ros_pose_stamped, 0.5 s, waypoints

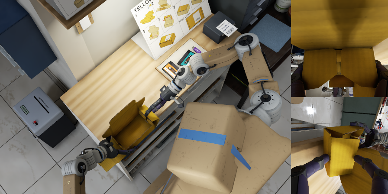R 388 -77 71, 12 83 -55, -7 56 83, 50, tips 0 -29 145, 0 38 147. L 390 84 23, 0 -79 -61, 100 0 0, 102, tips 0 60 147, 0 -59 148. Base. Camera -8 224 1347, 33 -24 -91, -69 -72 -6
right_pose: {position: {x: 0.3876, y: -0.0767, z: 0.0711}, orientation: {x: -0.004, y: 0.880, z: 0.470, w: 0.069}}
right_gripper: {position: 0.0500}
right_thumb: {thumb_x: 0.0000, thumb_y: -0.0289, thumb_z: 0.1455}
right_index: {index_x: 0.0000, index_y: 0.0377, index_z: 0.1472}
left_pose: {position: {x: 0.3904, y: 0.0837, z: 0.0229}, orientation: {x: 0.635, y: 0.634, z: -0.311, w: 0.312}}
left_gripper: {position: 0.1023}
left_thumb: {thumb_x: 0.0000, thumb_y: 0.0596, thumb_z: 0.1466}
left_index: {index_x: 0.0000, index_y: -0.0593, index_z: 0.1481}
base: {forward: 0.0000, left: 0.0000, turn_left: 0.000}

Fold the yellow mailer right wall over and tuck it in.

right_pose: {position: {x: 0.3877, y: -0.0764, z: 0.0702}, orientation: {x: 0.000, y: 0.880, z: 0.471, w: 0.067}}
right_gripper: {position: 0.0344}
right_thumb: {thumb_x: 0.0000, thumb_y: -0.0127, thumb_z: 0.1414}
right_index: {index_x: 0.0000, index_y: 0.0062, index_z: 0.1382}
left_pose: {position: {x: 0.3902, y: 0.0827, z: 0.0225}, orientation: {x: 0.636, y: 0.634, z: -0.311, w: 0.311}}
left_gripper: {position: 0.0864}
left_thumb: {thumb_x: 0.0000, thumb_y: 0.0523, thumb_z: 0.1465}
left_index: {index_x: 0.0000, index_y: -0.0532, index_z: 0.1480}
